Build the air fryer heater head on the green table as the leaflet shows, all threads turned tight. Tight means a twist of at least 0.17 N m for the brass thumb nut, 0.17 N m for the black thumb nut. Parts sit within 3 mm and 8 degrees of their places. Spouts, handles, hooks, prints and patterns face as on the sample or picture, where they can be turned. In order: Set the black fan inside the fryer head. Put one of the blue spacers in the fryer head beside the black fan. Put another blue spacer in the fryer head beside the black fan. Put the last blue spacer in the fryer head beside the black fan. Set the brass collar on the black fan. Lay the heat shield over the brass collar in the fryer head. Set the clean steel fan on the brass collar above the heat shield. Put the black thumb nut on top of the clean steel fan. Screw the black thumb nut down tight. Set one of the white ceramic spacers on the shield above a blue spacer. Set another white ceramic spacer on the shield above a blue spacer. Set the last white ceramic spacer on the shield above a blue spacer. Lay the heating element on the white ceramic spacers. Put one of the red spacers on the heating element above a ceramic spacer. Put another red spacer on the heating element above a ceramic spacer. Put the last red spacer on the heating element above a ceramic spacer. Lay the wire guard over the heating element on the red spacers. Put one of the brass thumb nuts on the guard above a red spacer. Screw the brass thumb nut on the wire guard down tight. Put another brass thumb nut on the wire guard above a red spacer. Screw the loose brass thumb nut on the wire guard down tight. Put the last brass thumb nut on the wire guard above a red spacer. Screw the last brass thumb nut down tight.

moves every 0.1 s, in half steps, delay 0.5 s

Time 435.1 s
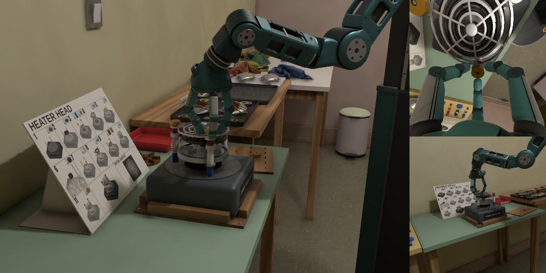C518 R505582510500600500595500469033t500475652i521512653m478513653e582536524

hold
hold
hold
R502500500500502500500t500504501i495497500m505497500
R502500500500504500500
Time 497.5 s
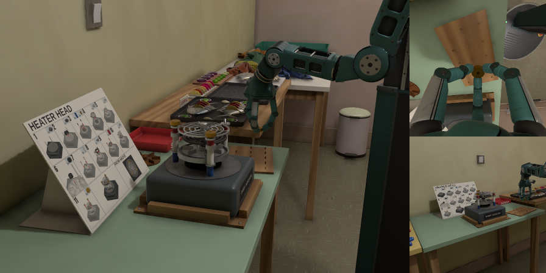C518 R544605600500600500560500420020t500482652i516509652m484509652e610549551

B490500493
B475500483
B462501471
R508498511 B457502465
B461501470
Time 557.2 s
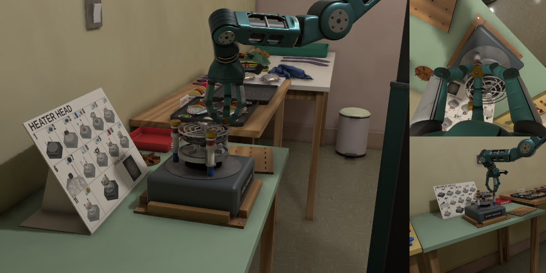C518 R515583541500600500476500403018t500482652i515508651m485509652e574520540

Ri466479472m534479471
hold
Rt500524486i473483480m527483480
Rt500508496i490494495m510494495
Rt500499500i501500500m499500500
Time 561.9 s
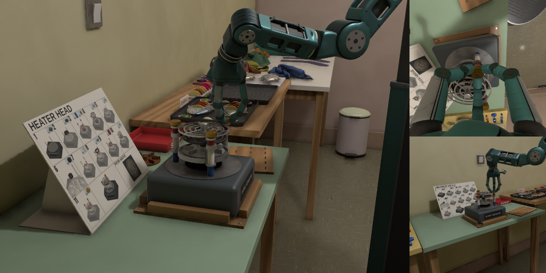C518 R515583541500600499547499412018t500483651i514508651m484509652e588533543

hold
hold
R498498500500532500500
R498498500500558500500
R498498502500564498500
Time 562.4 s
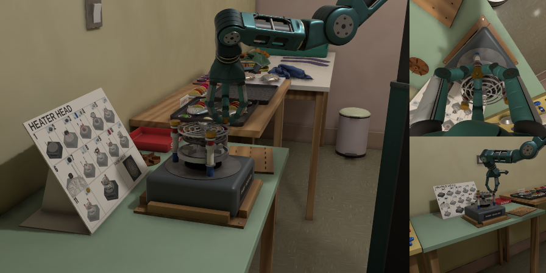C518 R515583541500600500498500400018t500483651i514508651m484509652e579525540

R503498504500554498500
R505498505500534498500i468481473m533480472
R505498505500516500500m532480472
Rt500533479m532480472
Rm532480472
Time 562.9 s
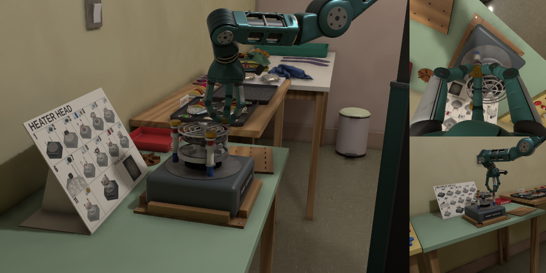C518 R514583540500600500473500404017t500481652i514508651m486508651e575520540

Rt500526486i475485482m525484481
Rt500509496i491494495m509494495
Rt500499500i501500500m499500500
Rt500499500
Rt500499500i501501500m499501500
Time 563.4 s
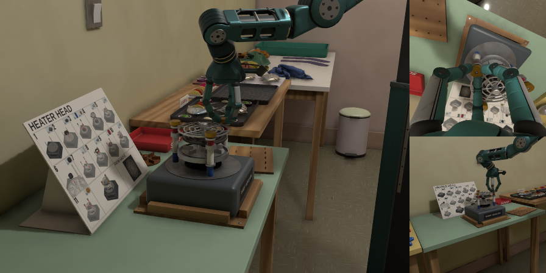C518 R514583540500600500456500410017t500480652i514508651m486508651e570514540

Rt500498499i501501499m500500499
Rt500496500i502501499m499501499
Rt500497500i502501499
hold
Rm500500499
R500500500500498500500
R500500500500484500500m501500500
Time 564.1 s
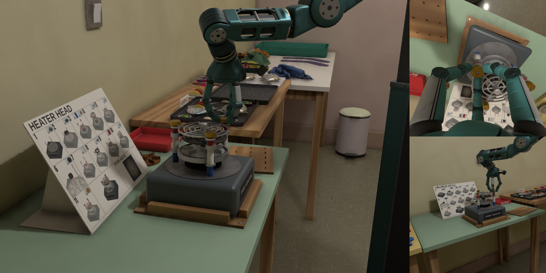C518 R515583541500600500454500411025t500478652i517510651m482510652e570514540

R500500498500464500500
R502500498500436500500
R502500498500412500500
R502500500500402500500i501500501m499501500
R500500502500400500500i502501501m498501501
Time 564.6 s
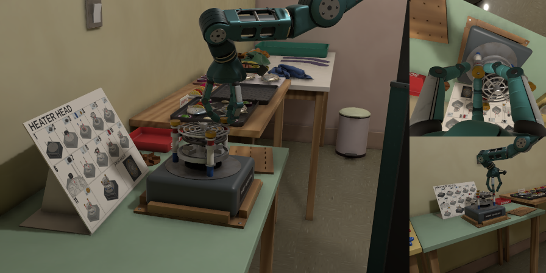C518 R515583541500600500455500411029t500475652i519511651m481511651e570514540

R500500502500400500500m497502501
R500500502500406500500i502501501
R500500502500440502500
hold
hold
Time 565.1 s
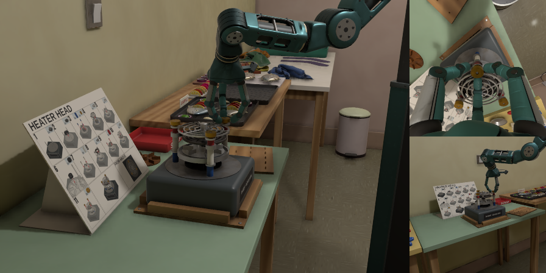C518 R515583541501600500522500403029t500475652i519511651m481511651e581526541

R500500498500500500500
hold
Rt500503500i498499500m502499500
Rt500505500i496498500m504498500
Rt500505500
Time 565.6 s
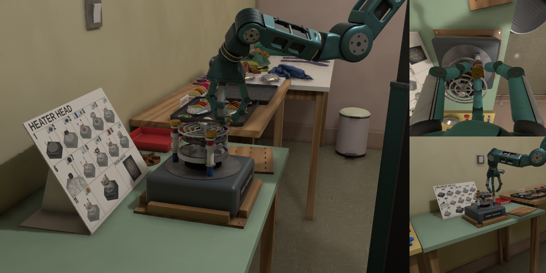C518 R515583541500600500570500428032t500475652i521512652m479512652e590535544

Rt500505500i496498500m504498500
Rt500505500i496498500m504498500
Rt500501500i496498500m504498500
Rt500506497i493496496m508496496
Rt500518490i478487486m522487486
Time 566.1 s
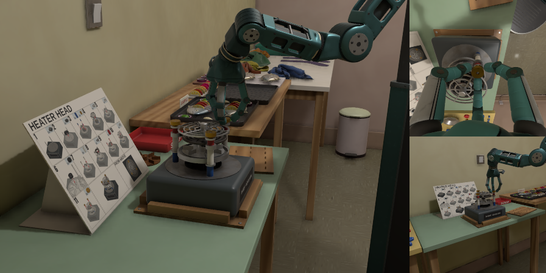C518 R515583541500600500570500428027t500478652i519511652m481511652e590535544

Rt500529482i467481473m534480472
Rt500531480i465480470m536479469
R500498500500502500500
R502498498500514500500t500529482i466480472
R502498498500526500500
R500498498500534500500
R500498498500540500500
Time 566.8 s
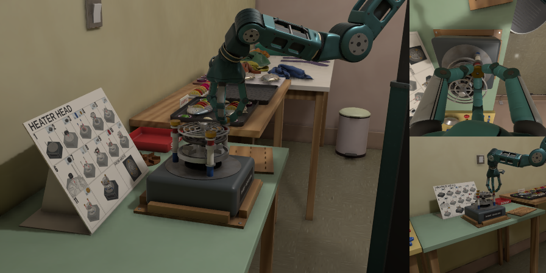C518 R515583541500600500570500428019t500483652i515509651m484509652e590535544

R500498498500544500500
R500498500500542500500
R500498502502528498500m534480471
hold
Rt500532480i467481473m532481473
